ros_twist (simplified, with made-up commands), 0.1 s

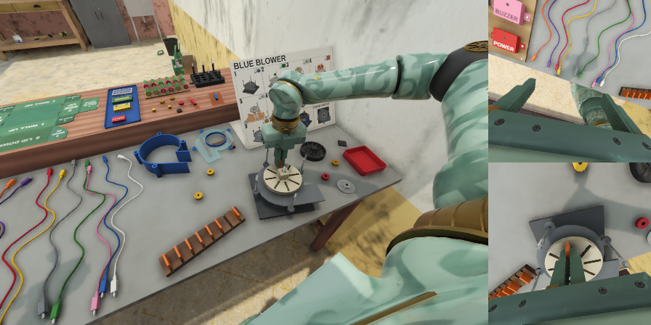R 427 -334 108, -10 4 -99, -33 -94 0, 4. L 448 347 292, 0 0 -100, 0 -100 0, 110. Base. Head -31 47. Camera 146 -41 523, 58 -35 -73, -51 -86 0

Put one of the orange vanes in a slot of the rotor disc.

right_twist: {linear: {x: -0.007, y: 0.005, z: -0.017}, angular: {x: -0.10, y: -0.24, z: 0.00}}
right_gripper: {position: 0.000}
left_twist: {linear: {x: 0.000, y: 0.000, z: 0.000}, angular: {x: 0.00, y: 0.00, z: 0.00}}
left_gripper: {position: 0.110}
cmd_vel: {linear: {x: 0.000, y: 0.000}, angular: {z: 0.00}}
head: {pan: 0.00, tilt: 0.00}
